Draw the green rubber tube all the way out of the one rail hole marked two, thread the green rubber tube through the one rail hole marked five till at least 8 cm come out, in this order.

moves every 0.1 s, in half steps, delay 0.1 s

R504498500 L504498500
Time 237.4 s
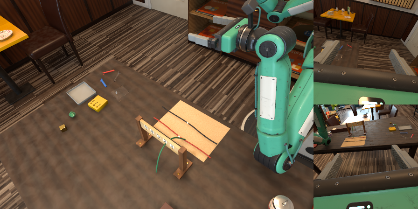C549 R566605523444519419418500557110e662660553 L523583399431511571572499570110e577663329

L502500500
L496508498499496494500
L485522493498492484500e506490483
L475540488498486474500e513482473
R502498500 L466554483497478468500e517476464
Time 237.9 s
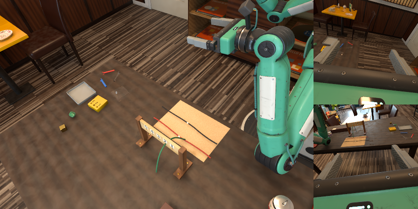C549 R566605523444519419418500557110e662660553 L521587398429517568568494573110e579661326

L460570476498470460500e518470458
L457582466498462454500e518462454
L458590456496454454500e517452450
L459598448494448454500e517444448
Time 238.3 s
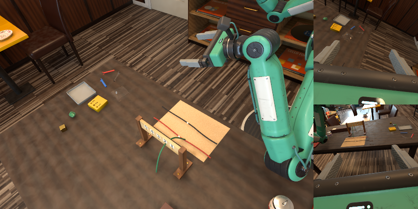C549 R566605523444519419418500557110e662660553 L511603392424541550544477587110e583654317

L464600439494442456500e513440451
L471598430492436463500e510436455
L479590426491434471500e506434459
L485582423488434479500e501432464
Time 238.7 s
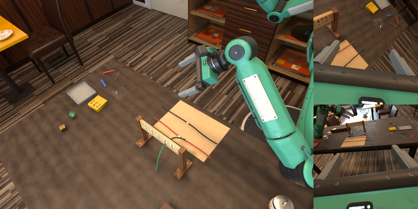C549 R566605523444519419418500557110e662660553 L503625378426566513495475597110e586641307

L491570425487438489500e497436472
L495558428485444495500e492442481
L500546436486450501500e489444485
L501536446486456505500e485450489
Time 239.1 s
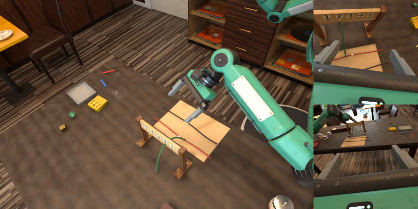C549 R566605523444519419418500557110e662660553 L500640363434571476452485586110e586629302

L504526455489464507500e485458493
L505516467491474507500e487466495
L504510478493482507500e492480497
L503504488e494488501
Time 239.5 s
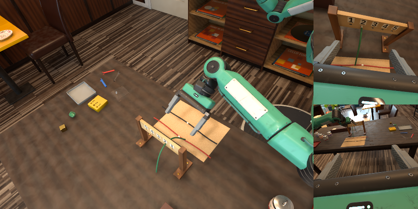C549 R566605523444519419418500557110e662660553 L500646354439565455433487573110e584622301

hold
L504496500500500500500
L502496500
hold
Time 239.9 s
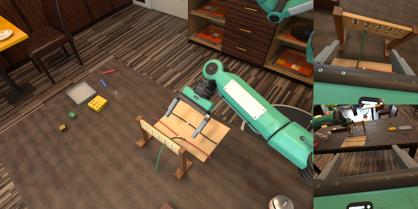C549 R566605523444519419418500557110e662660553 L500647353439564453431487572110e584622301

hold
hold
L506496501
L506494501
hold
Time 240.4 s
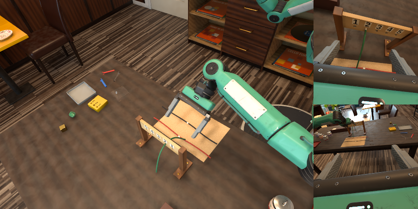C549 R566605523444519419418500557110e662660553 L500646353439564453431487572110e584622301

hold
L502498498500500500460
L497504492498500502460
L491512485496500502460
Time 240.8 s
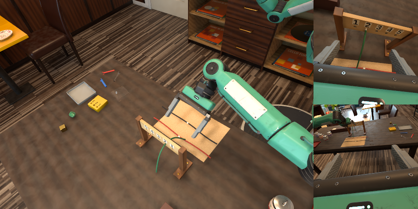C549 R566605523444519419418500557110e662660553 L500647352439563453431487572089e584622301

L484522477494502503460
L479524474494502505460
L478524476496502504476
L480520480
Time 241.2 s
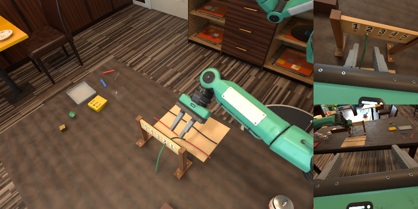C549 R566605523444519419418500557110e662660553 L495652347437560451432488573026e586623300

L484514483
L489510489
L496504496
hold
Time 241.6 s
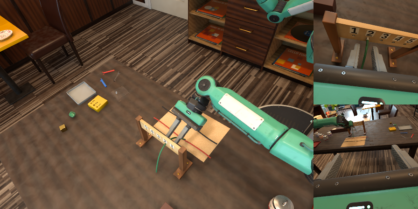C549 R566605523444519419418500557110e662660553 L492655345437560451433488573026e587623300

hold
L504496500498500500474
hold
L502498500
hold
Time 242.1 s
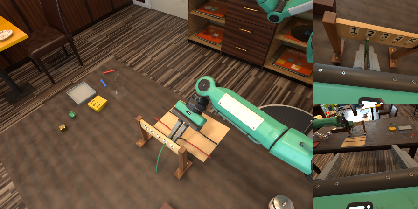C549 R566605523444519419418500557110e662660553 L492655345437560451433489573004e587623300

L504496502
L513494513504500498500
L524492524506500495500e492492501
L536488537507500493500
